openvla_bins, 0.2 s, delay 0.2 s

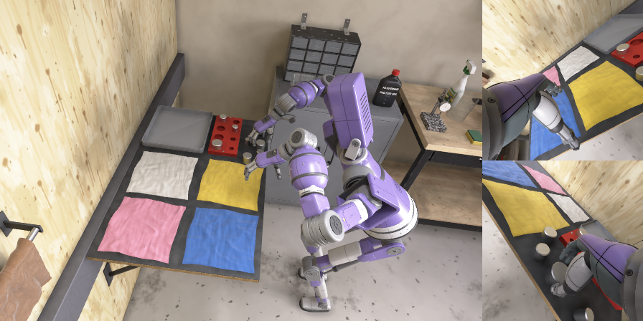R 94 -90 1616, -9 72 68, -94 16 -30, 55, tips 15 12 124, 24 83 125, 6 82 126, -10 40 66. L 82 53 1243, -9 72 69, 99 12 0, 96, tips 15 12 123, 21 -106 124, 4 -106 125, -13 -107 122. Base. Camera 1980, 9 -72 -69

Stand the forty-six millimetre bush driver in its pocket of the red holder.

128 129 129 128 128 128 148 128 128 128 128 128 128 128 128 128 128 128 128 128 128 128 128 128 128 255 128 128 128 128 128 128 128 128 128 128 128 128 128 128 128
